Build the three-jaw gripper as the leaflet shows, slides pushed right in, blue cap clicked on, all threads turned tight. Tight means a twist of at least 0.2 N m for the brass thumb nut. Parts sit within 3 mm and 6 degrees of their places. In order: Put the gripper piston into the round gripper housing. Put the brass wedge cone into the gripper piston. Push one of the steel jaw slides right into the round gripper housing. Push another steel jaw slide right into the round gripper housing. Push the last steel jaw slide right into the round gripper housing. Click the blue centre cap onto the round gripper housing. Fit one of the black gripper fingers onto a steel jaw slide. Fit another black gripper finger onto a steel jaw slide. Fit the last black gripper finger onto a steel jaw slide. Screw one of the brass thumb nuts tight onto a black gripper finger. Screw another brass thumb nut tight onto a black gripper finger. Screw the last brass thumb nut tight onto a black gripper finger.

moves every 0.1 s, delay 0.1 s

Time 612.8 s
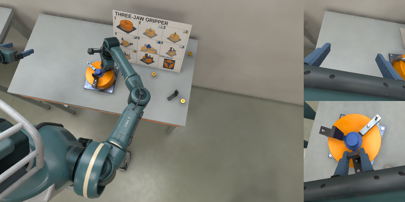C575 R430743365459590487469500595030e485690304 L335713382525567570594500467110e297725291

hold
hold
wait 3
R500488500
R501475500
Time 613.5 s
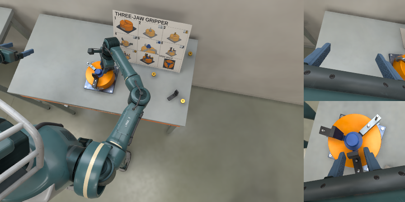C575 R430743365459590487469500595044e485690304 L335713382525567570594500467110e297725291

R507463498
R516462495500499498500
R532476491501497496500
R545494487502496495500
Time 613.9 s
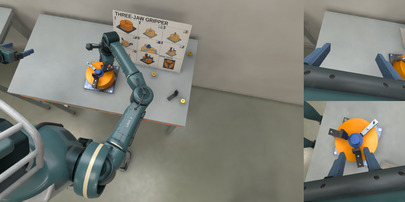C575 R433729364460591487468500595044e489684304 L335713382525567570594500467110e297725291

R551508485502496495500
R552513485502496494500
R551515485502496494500
R551515485502496494500
